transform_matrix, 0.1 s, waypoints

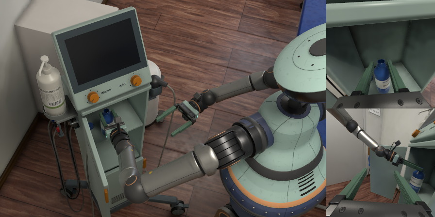R 392 202 947, -16 99 -3, 99 16 -1, 80. L 573 371 926, 95 -14 -26, -14 -99 2, 38. Camera -436 805 2414, 49 -35 -80, -51 -86 5
right matrix: 0.002 0.988 -0.157 0.392 0.027 0.157 0.987 0.202 1.000 -0.006 -0.026 0.947; gripper: 0.080
left matrix: 0.264 -0.145 0.954 0.573 -0.024 -0.989 -0.144 0.371 0.964 0.015 -0.264 0.926; gripper: 0.038

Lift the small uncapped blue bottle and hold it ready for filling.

right matrix: -0.003 0.986 -0.165 0.393 0.028 0.165 0.986 0.202 1.000 -0.002 -0.028 0.946
left matrix: 0.267 -0.147 0.952 0.589 -0.027 -0.989 -0.145 0.366 0.963 0.013 -0.268 0.926
